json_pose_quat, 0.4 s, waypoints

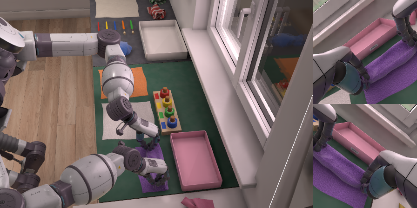R 768 -327 34, 3 0 -100, 98 21 3, 0, tips 22 51 152, 29 70 154, 6 69 153. L 746 -141 33, 3 0 -100, -100 0 -3, 0, tips 22 -50 152, 30 -69 154, 6 -67 154. Base. Camera 675 -1175 1287, 7 72 -69, 100 -6 4
{"right": {"position": [0.768, -0.327, 0.034], "rotation": [0.010, 0.628, 0.778, 0.011], "gripper": 0.000, "thumb": [0.022, 0.051, 0.152], "index": [0.029, 0.070, 0.154], "middle": [0.006, 0.069, 0.153]}, "left": {"position": [0.746, -0.141, 0.033], "rotation": [0.009, -0.707, 0.707, -0.009], "gripper": 0.000, "thumb": [0.022, -0.050, 0.152], "index": [0.030, -0.069, 0.154], "middle": [0.006, -0.067, 0.154]}, "base": [0.000, 0.000, 0.000]}

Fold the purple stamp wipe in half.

{"right": {"position": [0.764, -0.328, 0.029], "rotation": [0.008, 0.629, 0.777, 0.009], "thumb": [0.023, 0.059, 0.150], "index": [0.029, 0.063, 0.151], "middle": [0.006, 0.068, 0.153]}, "left": {"position": [0.742, -0.141, 0.029], "rotation": [0.008, -0.707, 0.707, -0.008], "thumb": [0.022, -0.059, 0.149], "index": [0.030, -0.063, 0.152], "middle": [0.006, -0.064, 0.153]}}
